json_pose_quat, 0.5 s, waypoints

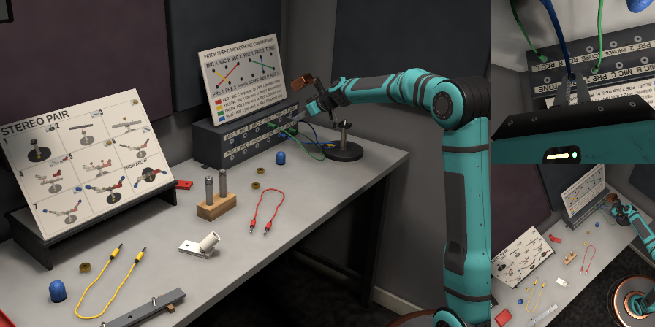R 360 -810 137, 58 -54 -61, 69 72 1, 13. Base. Camera 738 858 790, -9 -89 -45, -99 11 0
{"arm": {"position": [0.360, -0.810, 0.137], "rotation": [0.410, 0.336, 0.833, -0.160], "gripper": 0.013}, "base": [0.000, 0.000, 0.000]}

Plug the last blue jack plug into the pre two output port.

{"arm": {"position": [0.375, -0.838, 0.113], "rotation": [0.405, 0.362, 0.821, -0.177], "gripper": 0.000}}
